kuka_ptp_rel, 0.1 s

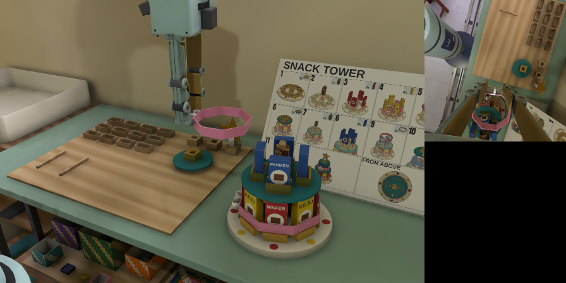R joints 18 9 127 2 44 63, 513 -145 234, 1 3 -100, 99 13 1, 47. Torso joints 19. Camera -140 -580 551, 77 45 -45, 49 -87 -4

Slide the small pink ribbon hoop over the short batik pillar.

PTP_REL {A1 2.04, A2 0.41, A3 -1.20, A4 -0.43, A5 1.02, A6 -2.97}
GRIP(45.3)
